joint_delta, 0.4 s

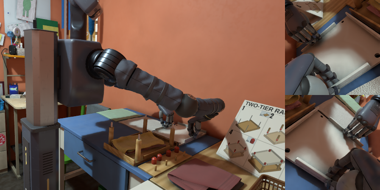R joints 55 44 -53 57 101 -83 -89, 571 -328 29, 0 0 -100, -1 100 0, 0, tips 16 40 124, 22 54 126, 4 55 125, -13 55 122, -28 50 110. L joints 70 1 -86 52 99 -53 -49, 568 -126 27, 0 0 -100, 0 100 0, 0, tips 16 -38 123, 21 -53 125, 6 -53 126, -13 -53 121, -28 -49 110. Torso joints 673. Base. Camera -403 -876 432, 70 69 -18, 71 -70 7

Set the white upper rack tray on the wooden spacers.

R516521510540503478538500t504537478i497476488m501489494r501494498l500500500 L527516507543493482543500t504466482i498521490m500513494r501505498l500500500 B500500500
